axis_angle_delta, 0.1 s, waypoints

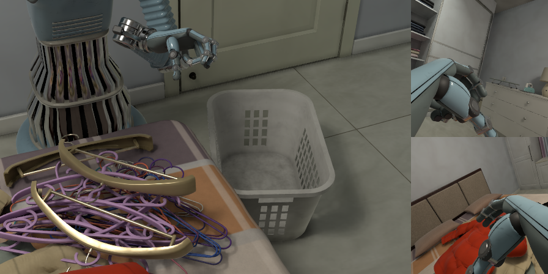R 622 -229 1022, 68 58 -45, 66 -75 3, 108, tips 16 23 126, 25 155 127, 7 155 127, -11 156 122, -28 156 103. L 595 180 785, 89 -13 -44, -36 -81 -47, 62, tips 16 -38 129, 25 -116 127, 7 -117 127, -9 -63 70, -21 -61 62. Camera 1842 -342 1606, -72 32 -61, 40 92 1

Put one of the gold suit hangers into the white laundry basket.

right position: 0.0 -0.1 0.2; rotation: -0.07 -0.84 -0.53 0.3
left position: 1.8 -1.5 -0.4; rotation: 0.67 0.26 -0.69 8.7; gripper: 5.5; thumb: 0.0 -0.6 -0.2; index: 0.1 0.0 0.0; ring: 0.0 0.1 0.2; little: 0.1 0.0 0.1
